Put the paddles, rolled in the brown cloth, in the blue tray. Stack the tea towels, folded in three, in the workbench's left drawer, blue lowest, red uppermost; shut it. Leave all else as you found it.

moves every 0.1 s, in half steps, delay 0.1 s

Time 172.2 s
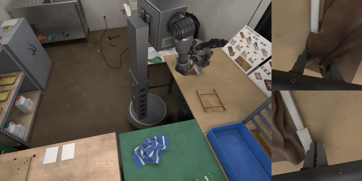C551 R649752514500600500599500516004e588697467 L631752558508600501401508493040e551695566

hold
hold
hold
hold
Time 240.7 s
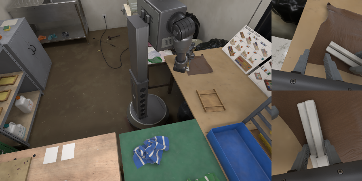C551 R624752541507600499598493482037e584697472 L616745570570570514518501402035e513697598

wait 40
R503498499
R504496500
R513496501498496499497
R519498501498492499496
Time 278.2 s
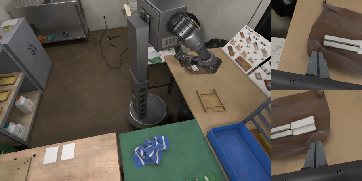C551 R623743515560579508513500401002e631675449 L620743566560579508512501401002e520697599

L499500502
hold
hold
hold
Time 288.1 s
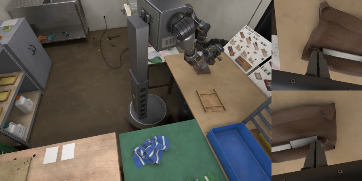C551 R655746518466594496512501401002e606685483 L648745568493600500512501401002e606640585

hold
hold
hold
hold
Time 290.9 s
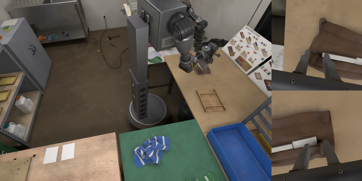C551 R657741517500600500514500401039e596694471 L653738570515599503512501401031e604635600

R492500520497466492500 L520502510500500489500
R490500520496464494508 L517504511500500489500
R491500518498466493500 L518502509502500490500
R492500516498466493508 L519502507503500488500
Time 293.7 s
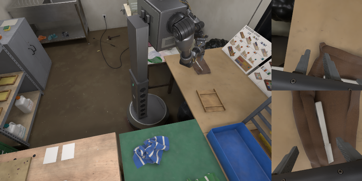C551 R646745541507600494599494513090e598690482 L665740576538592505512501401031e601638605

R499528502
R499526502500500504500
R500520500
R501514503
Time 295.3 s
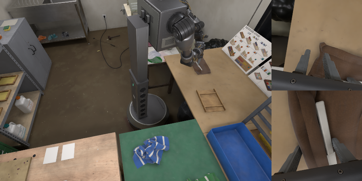C551 R644753541503600493599498513072e599689482 L666740576538592505512501401031e601638605

R494500500
R496500500500500500497
R496498500
R496498500500500500497
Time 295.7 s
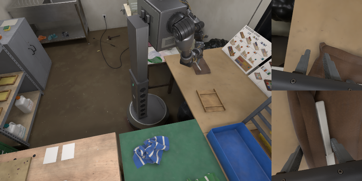C551 R643753541503600493599498513066e598689482 L666740576538592505512501401031e601638605

R496500499
R496500499500500500497
R496500499
R496500500500500500497
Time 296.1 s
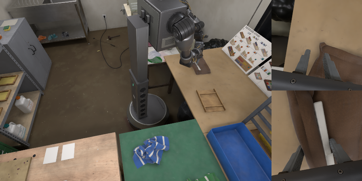C551 R642753541503600493599498513061e598690482 L666740576538592505512501401031e601638605

hold
R500500500500500500497
hold
R500500500500500500497
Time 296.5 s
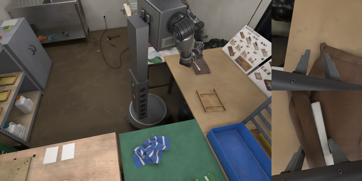C551 R642753541503600493599498513055e598690482 L666740576538592505512501401031e601638605

hold
hold
hold
hold
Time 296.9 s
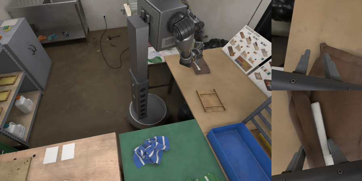C551 R642753541503600493599498513052e598690482 L666740576538592505512501401031e601638605

hold
R500500500500500500497
R500500500500500500497
hold
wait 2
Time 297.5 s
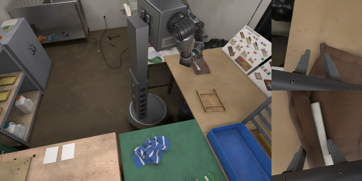C551 R642753541503600493599498513050e598690482 L666740576538592505512501401031e601638605

hold
hold
hold
hold
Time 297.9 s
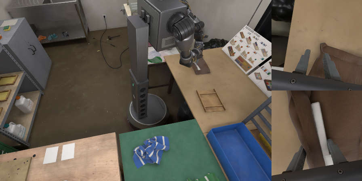C551 R642753541503600493599498513050e598690482 L666740576538592505512501401031e601638605

hold
hold
hold
hold
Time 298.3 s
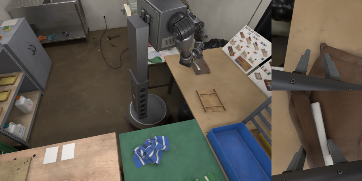C551 R642753541503600493599498513050e598690482 L666740576538592505512501401031e601638605

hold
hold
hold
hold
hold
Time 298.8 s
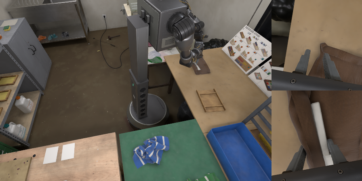C551 R642753541503600493599498513050e598690482 L666740576538592505512501401031e601638605

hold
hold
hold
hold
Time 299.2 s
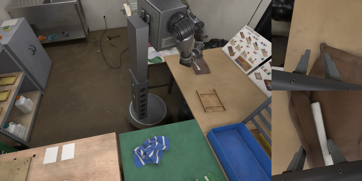C551 R642753541503600493599498513050e598690482 L666740576538592505512501401031e601638605

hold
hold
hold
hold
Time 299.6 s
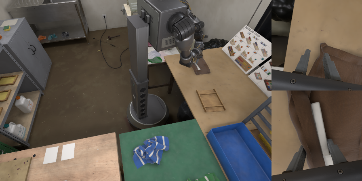C551 R642753541503600493599498513050e598690482 L665740576538592505512501401031e601638605

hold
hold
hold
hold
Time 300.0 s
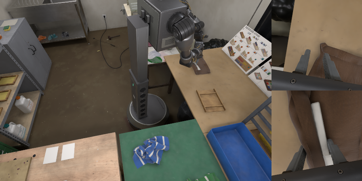C551 R642753541503600493599498513050e598690482 L666740576538592505512501401031e601638605

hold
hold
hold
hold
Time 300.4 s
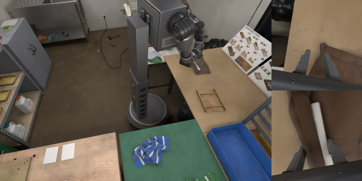C551 R642753541503600493599498513050e598690482 L666740576538592505512501401031e601638605

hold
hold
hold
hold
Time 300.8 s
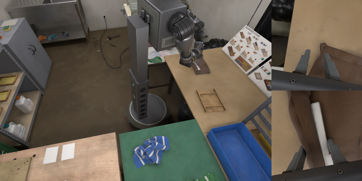C551 R642753541503600493599498513050e598690482 L666740576538592505512501401031e601638605

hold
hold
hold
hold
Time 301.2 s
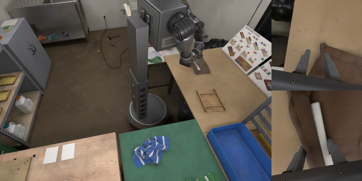C551 R642753541503600493599498513050e598690482 L665740576538592505512501401031e601638605

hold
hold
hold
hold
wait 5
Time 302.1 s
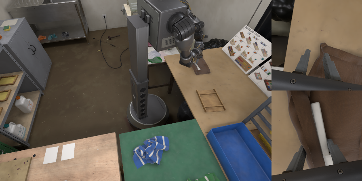C551 R642753541503600493599498513050e598690482 L666740576538592505512501401031e601638605

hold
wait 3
R500500500500500500507
hold
hold
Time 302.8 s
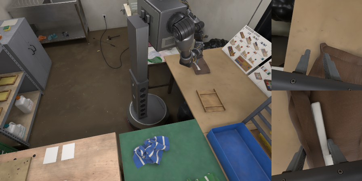C551 R642753541503600493599498513057e598690482 L666740576538592505512501401031e601638605

hold
R500498500500500500507
hold
hold
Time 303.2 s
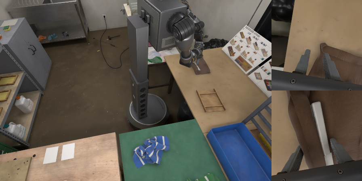C551 R642753541503600493599498513064e598690482 L666740576538592505512501401031e601638605

hold
R500492500501500496500
R500478500503500493500
R499470497502504490506
R500470496502510490500
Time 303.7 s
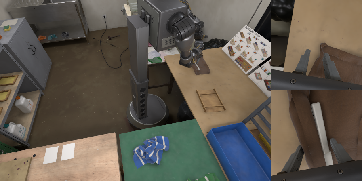C551 R642751541506600494599495513064e597691480 L666740576538592505512501401031e601638605

R501472498504514489511
R501474498504516489500
R497480497504520491504
R493490495507528494500
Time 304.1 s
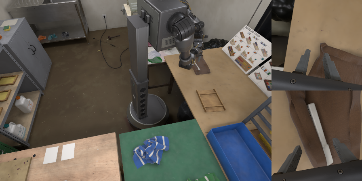C551 R642744540515599496599485501079e595693476 L666740576538592505512501401031e601638605

R489496496510532497504
R489498496510534497500
R489498496510534497504
R489498496510534497500
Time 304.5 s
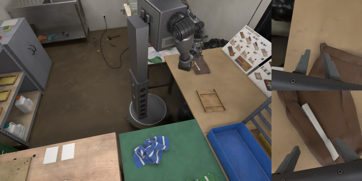C551 R640743540516599498596484479083e594694473 L665740576538592505512501401031e601638605

R489498496510534497504
R489496496510532497500
R490498494508532497505
R490498494508534497500
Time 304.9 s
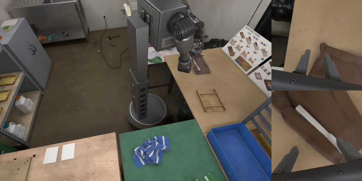C551 R638742539518598501588484454091e592695470 L666740576538592505512501401031e601638605

R489496496510534497504
R489496496510532497500
R491500496510532497500
R490504498510534497500
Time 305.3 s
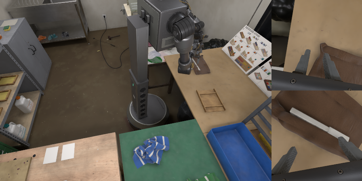C551 R635741537521598503570487430100e591696465 L666740576538592505512501401031e601638605

R489508500510534497504
R489508500510532497500
R489506500510532497500
R489506500510532497500
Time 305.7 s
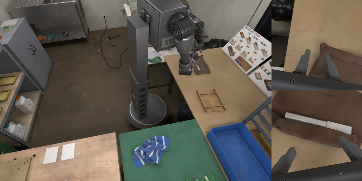C551 R633743537524597504550491414104e592697462 L666740576538592505512501401031e601638605

R490508498508532497504
R490508498508534497500
R489508500510534497500
R487508499510532497500
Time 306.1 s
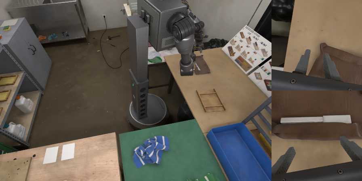C551 R631745537528596504527496404108e594696461 L666740576538592505512501401031e601638605

R490506498508524497500
hold
hold
R500500500500500500500
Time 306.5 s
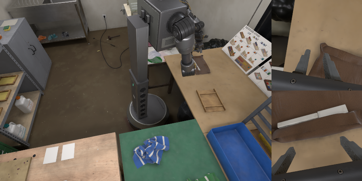C551 R629746537530595504513500401108e595696460 L665740576538592505512501401031e601638605

hold
L500500500
hold
R500498500
hold
R502502501500500504500
R504506501499500513500
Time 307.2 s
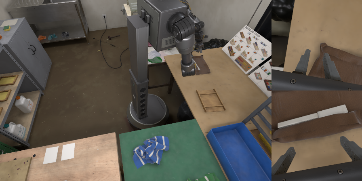C551 R629746537530595504513500401108e594696460 L666740576538592505512501401031e601638605

R504510501497500518500
R506512502496500520500
R506512500496500520500
R506510500496500520500
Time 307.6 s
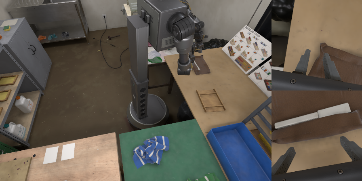C551 R630747537518598503513501401108e589697466 L665740576538592505512501401031e601638605

R506508500498500516500
R511506500498500510500
R513502501
R516498502
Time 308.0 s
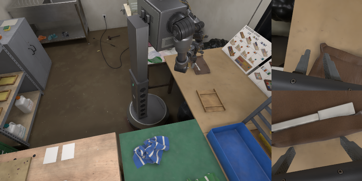C551 R632750537506600501513500401108e586696473 L666740576538592505512501401031e601638605

R516498502
R516500502
R516500502
R516500502
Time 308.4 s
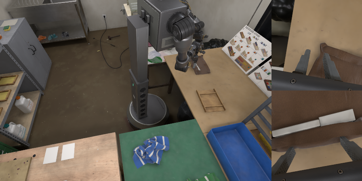C551 R636749538506600501513500401108e588695475 L666740576538592505512501401031e601638605

R514498501
R513494501
R513492501
R512492503
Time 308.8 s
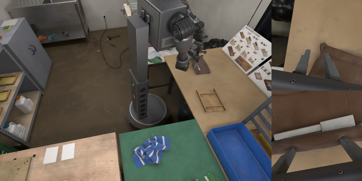C551 R639749538506600501513500401108e589695476 L666740576538592505512501401031e601638605

R510492502
R510494502
R510494502
R513492501
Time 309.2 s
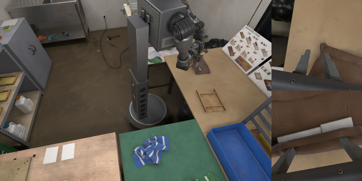C551 R641747539506600501513500401108e591694477 L666740576538592505512501401031e601638605

R513492501
R514496501
R516498502
R518498503
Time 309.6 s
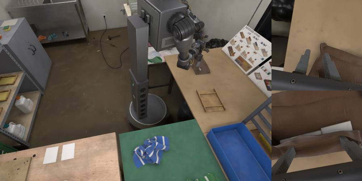C551 R644746539506600501513500401108e593693478 L666740576538592505512501401031e601638605

R518500503
R521500502
R523500502
R523500502
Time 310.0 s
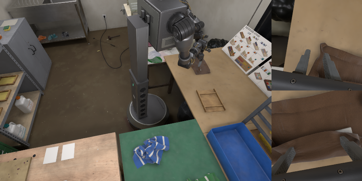C551 R648746539506600501513500401108e595692480 L666740576538592505512501401031e601638605

R518500503
R510500502
hold
hold
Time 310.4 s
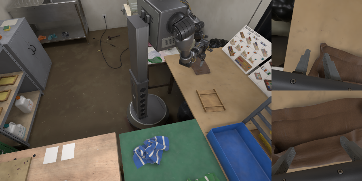C551 R652746540506600501513500401108e597690482 L666740576538592505512501401031e601638605

hold
hold
hold
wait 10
R506500500
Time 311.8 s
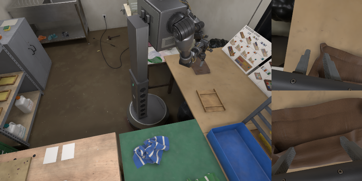C551 R652746540506600501513500401108e597690482 L666740576538592505512501401031e601638605

R513502499501500503500
R517502500
R515502500499500502500
R507508498
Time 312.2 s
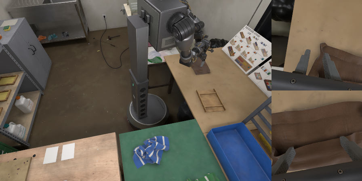C551 R654747540505600501513501401108e598689483 L666740576538592505512501401031e601638605

R498514499
R494516500
R494514500
R494512498
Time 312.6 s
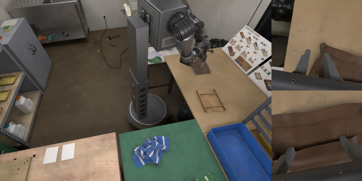C551 R655749540504600501513500401108e598689484 L666740576538592505512501401031e601638605

R496510499
R496510499
R496508500
R494504500
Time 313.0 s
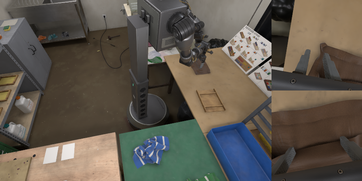C551 R654752540504600501513500401108e598689484 L666740576538592505512501401031e601638605

R492504499
R500500500500500500500
hold
hold
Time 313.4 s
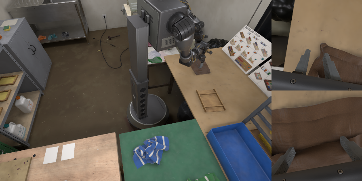C551 R653752540505600500513499401108e597689483 L665740576538592505512501401031e601638605

hold
hold
hold
hold
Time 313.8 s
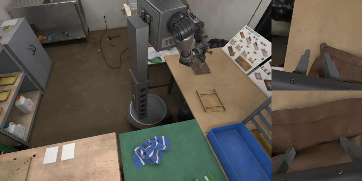C551 R653752540505600500513500401108e597689484 L666740576538592505512501401031e601638605

hold
hold
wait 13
R498500499500500494500
R496500499501500486500
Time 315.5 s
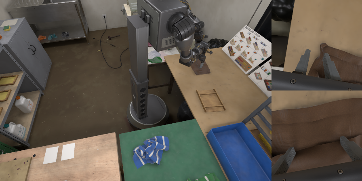C551 R653752540505600500513500401108e597689484 L666740576538592505512501401031e601638605

R497502497502502484500
R494502498504500484500
R493502497
R492502499
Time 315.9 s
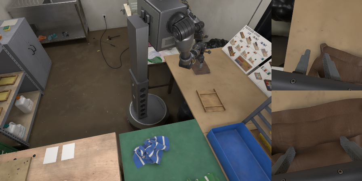C551 R652752539517599502513500401108e595692477 L665740576538592505512501401031e601638605

R492504499
R492504499
R490504498
hold
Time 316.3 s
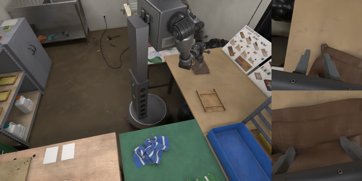C551 R651752539517599502513500401108e595692477 L666740576538592505512501401031e601638605

R504500500
R516496502
R520488504
R516480502
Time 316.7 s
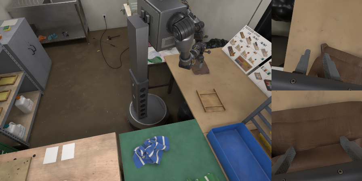C551 R653751539517599502513500401108e595692477 L666740576538592505512501401031e601638605

R514474501
R513474499501500498489
R518480486500500496500 L503502499
R523486468500500494477 L506506496499500502500
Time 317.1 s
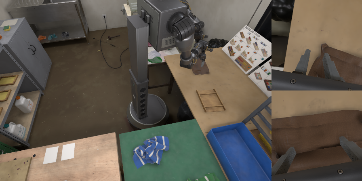C551 R656746539518598503513500401099e597691478 L666740576538592505512501401031e601638605

R526488461500500494500 L507508494
R527490459500500494486 L507506494499500502500
R526490461500500494500 L507506494499500502500
R524490460500500494488 L506506496
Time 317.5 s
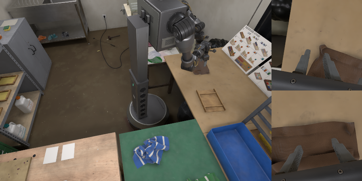C551 R662743530523597503513500401069e599693470 L667742575537593505512500401031e602640602

R520496459501500496500 L506506496499500502500
R521504452501502498489 L508506497
R522508450 L509506495501500503500
R520508450500500500488 L507508494
